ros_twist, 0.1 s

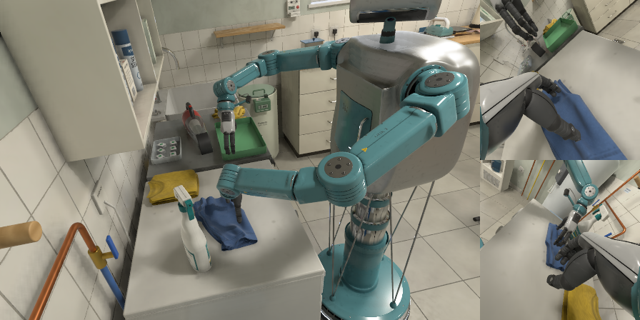R 510 -148 1017, 0 0 -100, 24 97 0, 36, tips 15 22 124, 21 72 125, 4 73 125. L 544 67 909, 0 -1 -100, -13 99 0, 89, tips 15 5 125, 21 -99 125, 4 -99 125. Base. Camera 578 795 1555, -8 -84 -53, -98 16 -10

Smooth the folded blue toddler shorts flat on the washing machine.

right_twist: {linear: {x: -0.019, y: 0.001, z: -0.035}, angular: {x: 0.02, y: 0.04, z: 0.45}}
right_gripper: {position: 0.036}
right_thumb: {thumb_x: 0.000, thumb_y: 0.000, thumb_z: 0.000}
right_index: {index_x: 0.000, index_y: 0.000, index_z: 0.000}
right_middle: {middle_x: 0.000, middle_y: 0.000, middle_z: 0.000}
left_twist: {linear: {x: 0.002, y: -0.014, z: -0.084}, angular: {x: 0.00, y: 0.00, z: 0.00}}
left_gripper: {position: 0.089}
left_thumb: {thumb_x: 0.000, thumb_y: 0.000, thumb_z: 0.000}
left_index: {index_x: 0.000, index_y: 0.000, index_z: 0.000}
left_middle: {middle_x: 0.000, middle_y: 0.000, middle_z: 0.000}
cmd_vel: {linear: {x: 0.000, y: 0.000}, angular: {z: 0.00}}
